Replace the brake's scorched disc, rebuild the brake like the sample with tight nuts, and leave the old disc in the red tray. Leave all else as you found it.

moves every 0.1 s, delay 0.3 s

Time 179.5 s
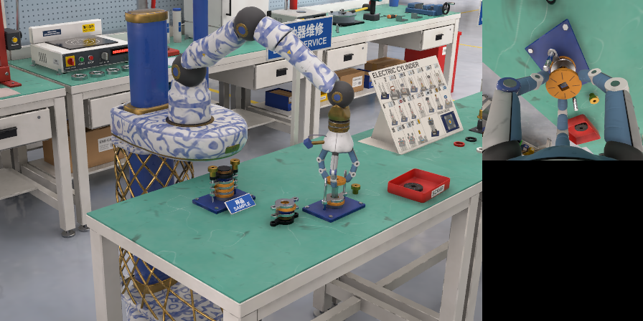C521 R570689714501600500529499596053t500468646i531518646m469518646e507583745

R500504500
R500509500
R500512500
R500514500
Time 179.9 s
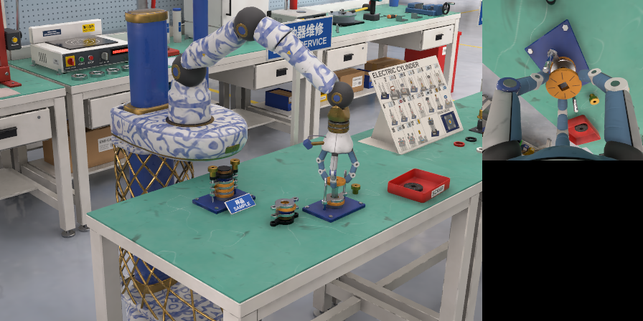C521 R569690714501600500529499596053t500468646i531518646m469518646e507583744

R500516500
R500515500
R500512500t500512496i483491494m517492494
R500508500
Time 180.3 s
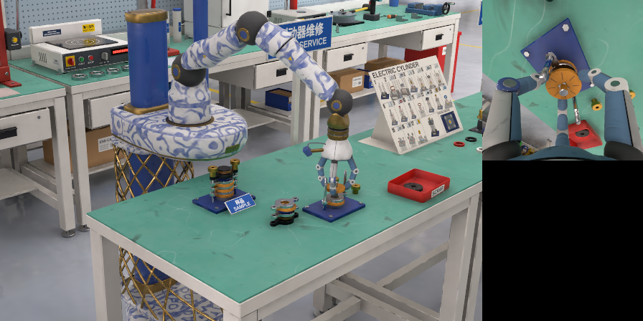C521 R569696714501600501529499596053t500468646i531518646m469518646e509587743

R500504500
hold
hold
Rt500506499i491495498m509495498
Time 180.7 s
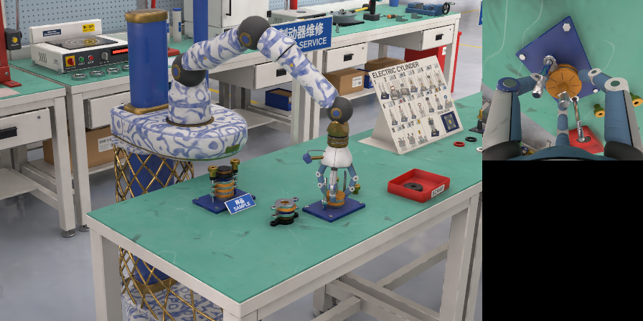C521 R570700714501600500529499596053t500468646i531518646m470518646e510589742

Rt500499500i499500500m501500500
Ri501500500m499500500
Rt500499500i501501500m499501500
Rt500498500i502501500m499501500
Rt500497500i502501500m498501500
Rt500491500i506504500m494504500
Ri505503500m495503500
Ri503502500
hold
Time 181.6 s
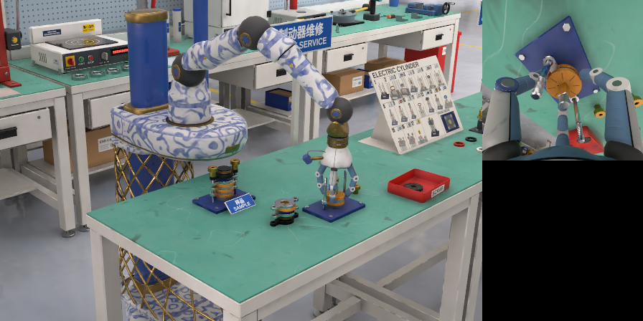C521 R569700714501600500529499596060t500464646i534520646m467520646e510589742

R500496500
R500489500
R500482500
R500476500
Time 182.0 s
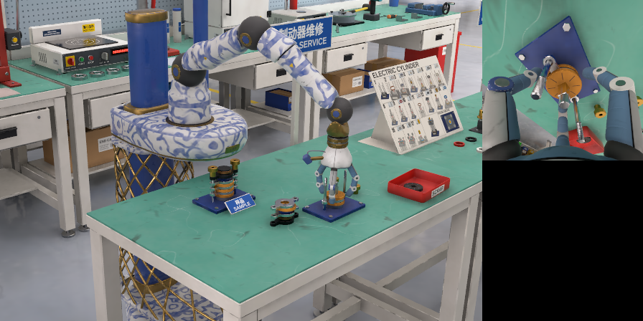C521 R569700714501600500529499596071t500457646i537522646m462522646e510589742

R500474500
R500473500
R499473500t500502500i498498500m502498500
R499472500t500507499i492495499m508495499
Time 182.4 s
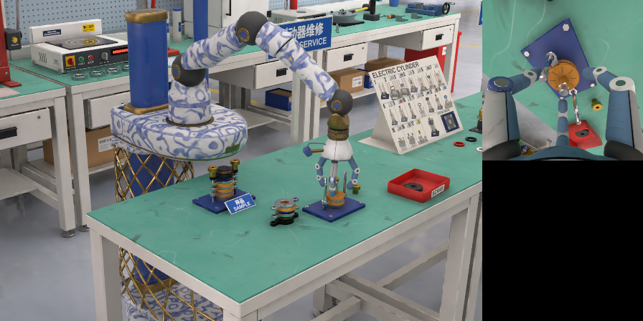C521 R570692714501600500529499596071t500457646i537522646m462522646e507583744

R493477497t500502500i497498500m503498500
R484484491t500499500i501501500m499501500
R471492484
R458500478
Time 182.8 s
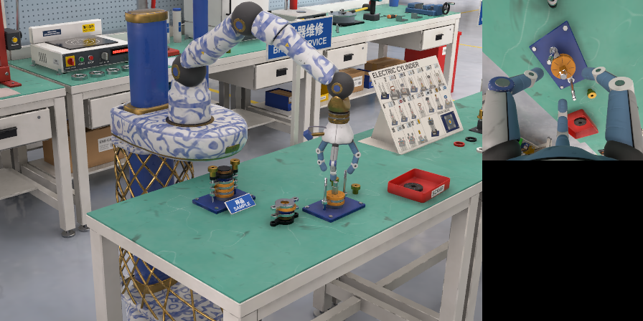C521 R569680714501600500529500596062t500461646i533519646m466519646e503577746

R450506474
R448510473
R453517475
R461527480500501501500
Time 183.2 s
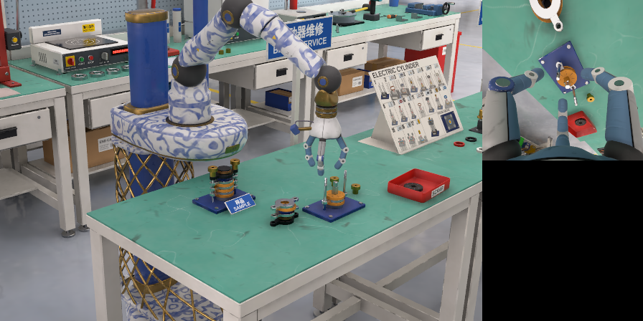C521 R554677706501600500529499596067t500459646i536521646m464521646e493573743

R473529486
R484521492
R491512496
hold
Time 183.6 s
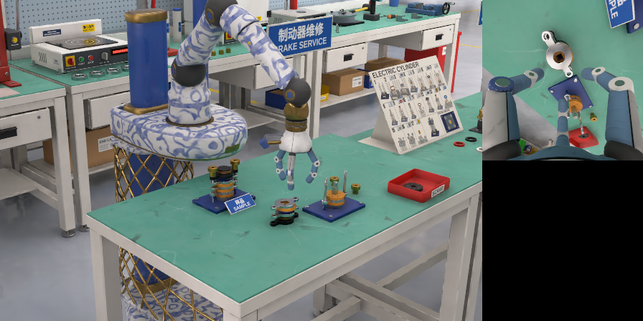C521 R535687696501600501529499596067t500459646i536521646m464521646e485575738

R500501500
hold
hold
R500503499
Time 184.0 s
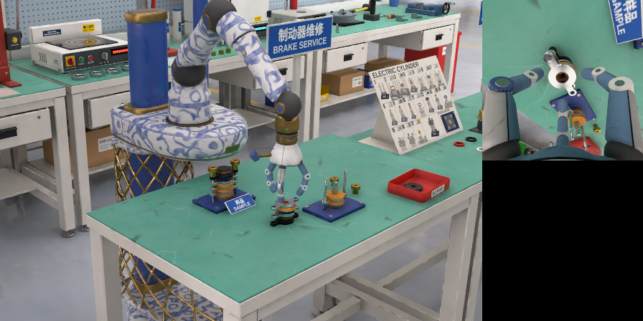C521 R532691694500600500529500596067t500459646i536521646m464521646e485576736

R500507499
R500511499
R500513500t500502500i498499500m502499500
R500511500t500504500i496498500m504497500
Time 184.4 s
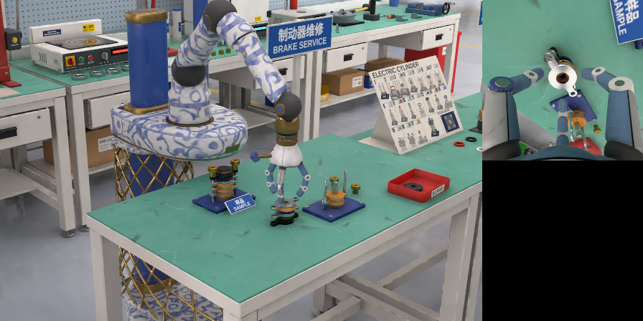C521 R532693694500600500529500596067t500459646i536521646m464521646e485577735

R500507500t500504500
Rt500504500i496497500m504498500
R499501500t500504500i496497500m504498500
Rt500504500i496498500m504498500
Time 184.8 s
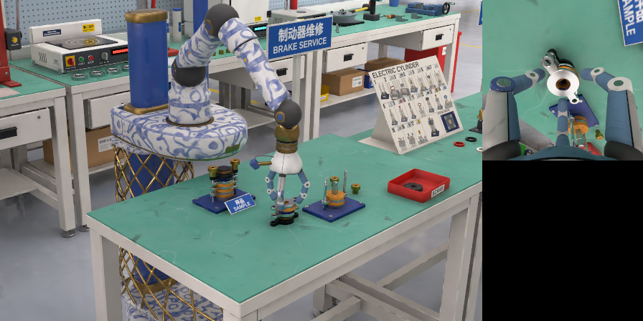C521 R532698694500600500529500596061t500462646i533520646m467519646e487580734

Rt500504500i496498500m499500500
Rt500504500i501500500m499500500
R500500500t500499500i499500500m501499500
Rt500505499i492495498m510494498
Rt500511496i484491494m517490494
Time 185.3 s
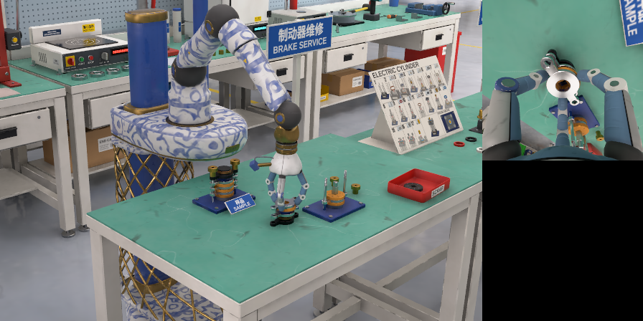C521 R532698694500600500529500596053t500467646i529517647m468518647e487580734

Rt500516495i480488492m521488492
Ri480490492
Rt500514495
hold
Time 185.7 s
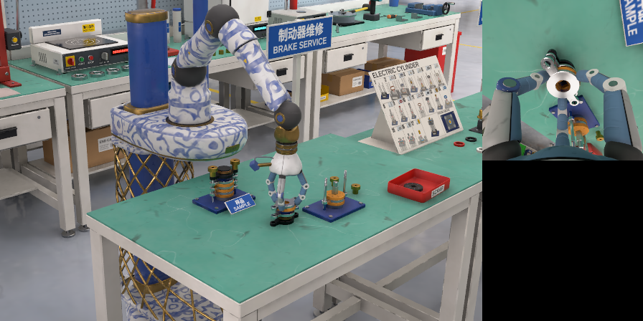C521 R532698694500600500529500596050t500468646i528515646m470517646e487580734

hold
R500494500
R501487501
R504479502
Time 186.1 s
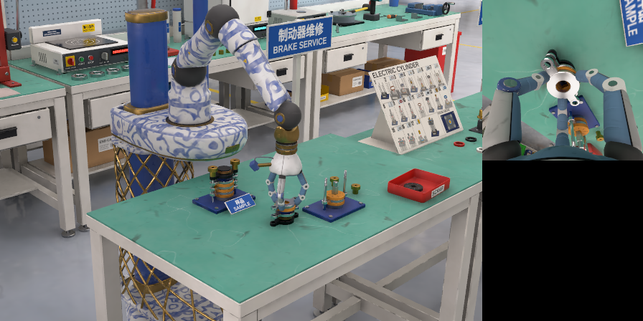C521 R532698694500600500530500596049t500469646i528515646m470517646e487580734

R509471505
R519465510
R529465516
R537476520500500500500
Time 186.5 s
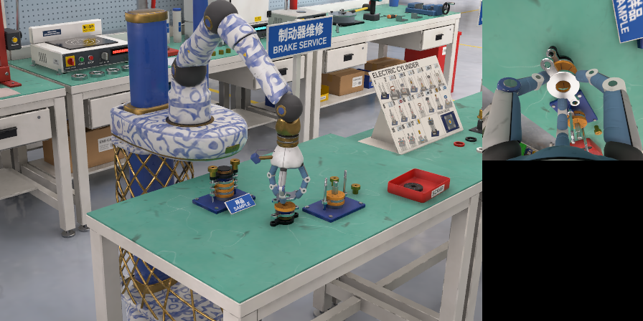C521 R534690695500600500530500596049t500469646i528515646m470517646e486575737

R543487523
R546494525
R545498524i480492492
R541500521
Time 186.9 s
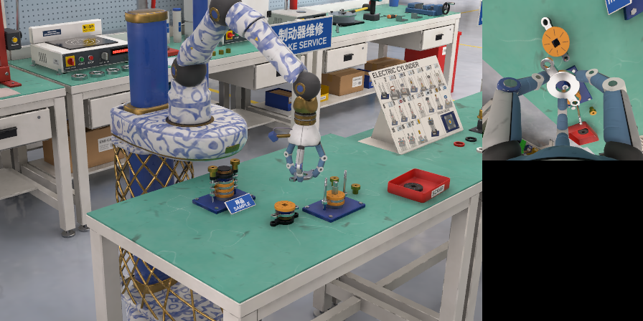C521 R549679704500600500530500596049t500469646i528515646m470517646e492573743

R532501517
R519504511
R509506505
R503504502
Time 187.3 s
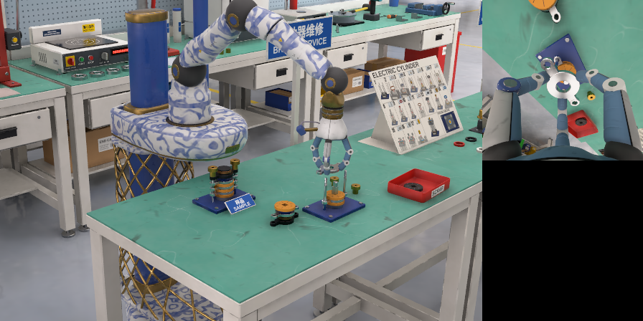C521 R567679713500600500529500596049t500469646i528516646m470517646e503577746

R501501501500500499500
hold
Rm521490492
hold
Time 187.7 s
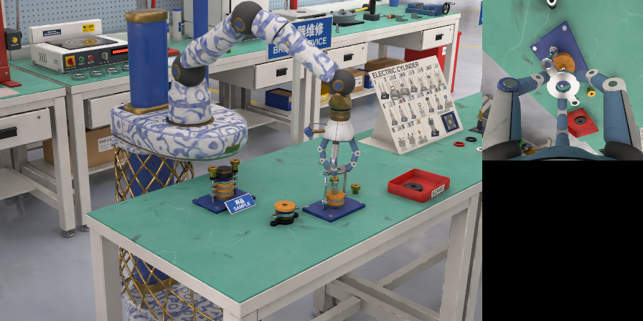C521 R570681715501600500530500596049t500469646i528516646m470517646e505579746

R499503500
R498507500
R499511499
R500513499
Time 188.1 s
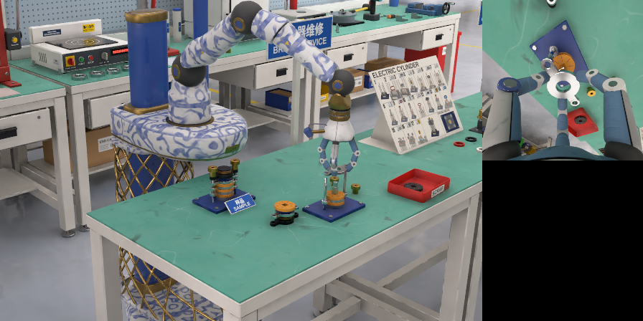C521 R570681715501600500530499596049t500470646i528516646m470517646e505579746

R500515500
R499515500
R499514500
R500515500
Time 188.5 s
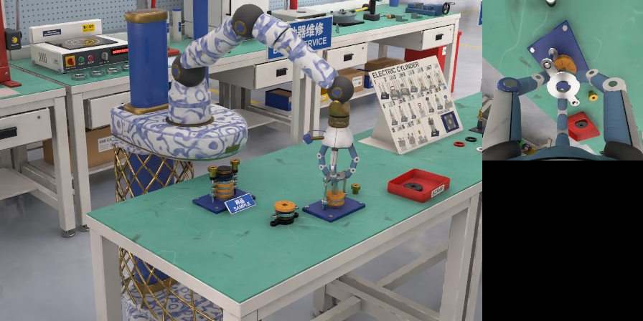C521 R569687714501600500530499596049t500470646i528516646m470517646e506582745

R500515500
R500514500
R500511500
R500508500
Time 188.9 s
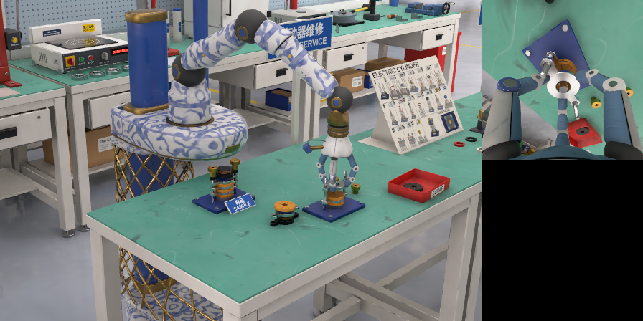C521 R569694714501600500529499596049t500470646i528516646m470517646e508585743

hold
hold
Rt500512496i480493493
hold
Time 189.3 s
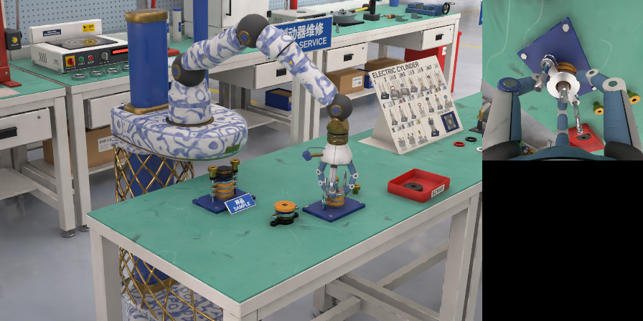C521 R569698714501600500530499596049t500470646i528516646m470517646e509588743

R500500500t500509497i485494495m516493495
Rt500503499i495498499m506497499
Rt500499500i501500500m499500500
Rt500499500m499500500
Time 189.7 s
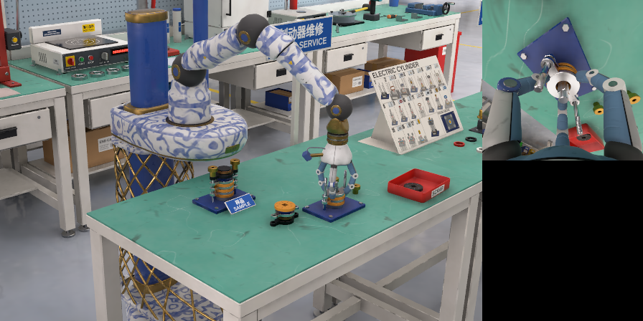C521 R569698714501600500530499596049t500469646i528516646m470517646e509588743

Rt500498500i501501500m499501500
Rt500498500i501501500m499501500
Rt500494500i505503500m496503500
Rt500492500i507504500m494504500
Rm496503500
Rt500496500m498501500
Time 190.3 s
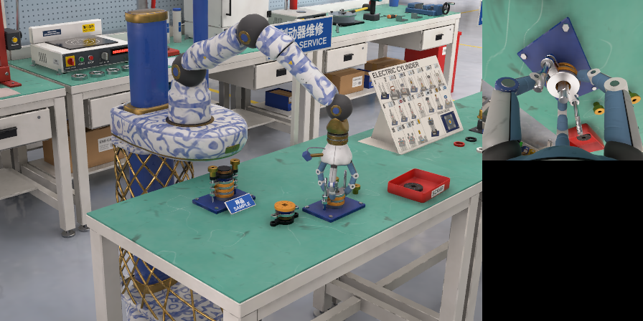C521 R569698714501600500530499596057t500465646i531518646m467519647e509588743

R500499500
R500493500
R500486500
R499480501
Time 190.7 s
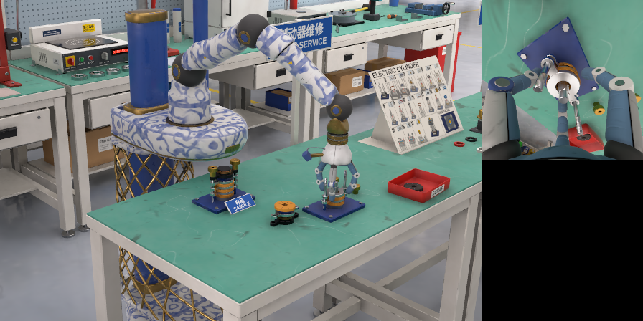C521 R569698714501600500530499596068t500458646i537521646m463521647e509588743

R499476500
R500474500
R500473500t500498500i501501500m499501500
R498474499
